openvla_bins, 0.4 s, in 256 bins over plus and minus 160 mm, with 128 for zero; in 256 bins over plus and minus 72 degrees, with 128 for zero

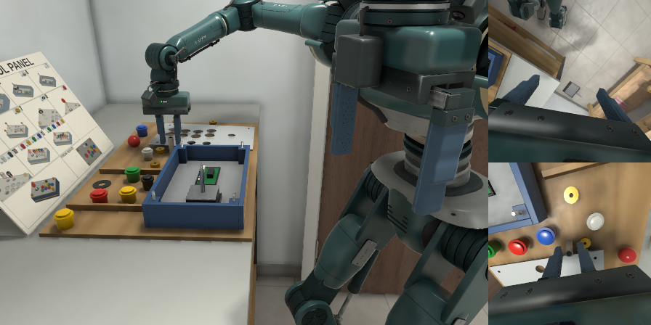R -191 -61 968, 1 91 42, -100 0 3, 28. L 121 3 335, 1 91 42, 32 39 -86, 110. Base. Camera 401, -1 -91 -42

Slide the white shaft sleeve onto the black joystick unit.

128 128 128 128 128 128 1 128 128 128 128 128 128 255 128 128 128
